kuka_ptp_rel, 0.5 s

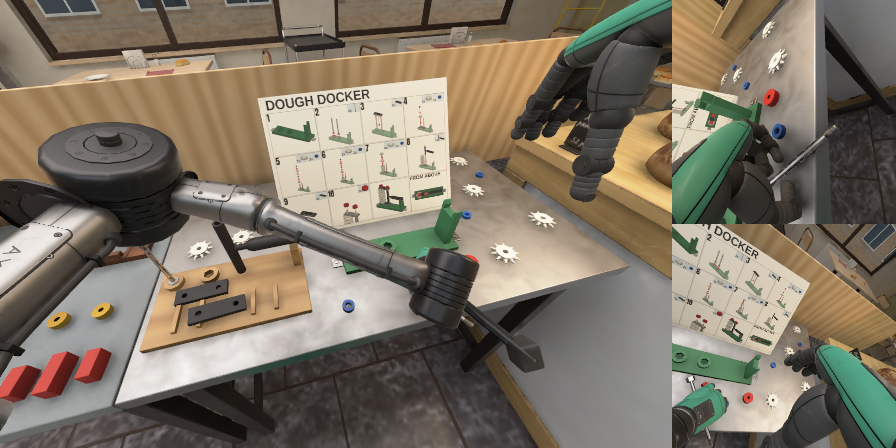R joints 129 60 -75 125 86 -97 64, 462 -165 288, 0 0 -100, 100 0 0, 96, tips 15 -12 123, 21 106 124, 4 106 125, -13 107 122, -28 104 102. L joints 109 11 -106 110 46 -73 71, 462 -103 -2, 14 20 -97, -82 58 0, 12, tips 18 -28 106, 17 -67 107, 7 -43 74, -10 -41 66, -22 -39 60. Torso joints 134. Base. Head 8 28. Camera 211 13 411, 71 12 -69, 13 -99 -4

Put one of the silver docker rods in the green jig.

L: GRIP(2.7)
L: SET_thumb({thumb_x 0.4, thumb_y -4.3, thumb_z 0.6})
L: SET_index({index_x 0.9, index_y 9.5, index_z 0.0})
